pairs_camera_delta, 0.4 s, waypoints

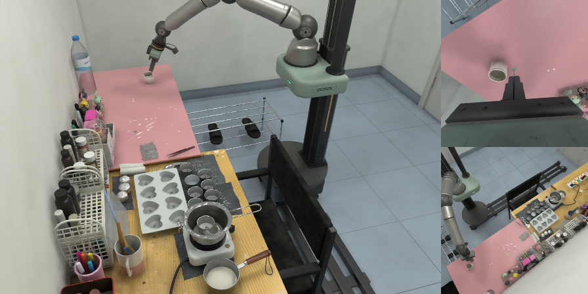R -353 -402 1970, -36 72 59, -7 61 -79, 1. Base. Camera 1011, 0 -79 -62

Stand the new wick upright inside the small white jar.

position x=-34 y=-32 z=+43 rotation rx=+0.2 ry=+3.2 rz=+2.8 grip=-1
